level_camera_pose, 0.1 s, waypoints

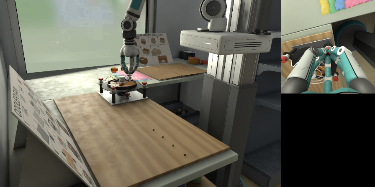R -60 301 1232, 0 100 0, 79 0 -61, 12, tips 0 -15 147, 14 -4 146, 8 12 147, -8 11 147, -13 -4 147. Base. Camera 1243, 0 33 94, 100 -1 0
R485575558500600500579500439012t500500500i500500500m500500500r500500500l500500500 B500500500

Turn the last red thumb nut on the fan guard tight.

R485576558500600500589500454012i499500500m500501500
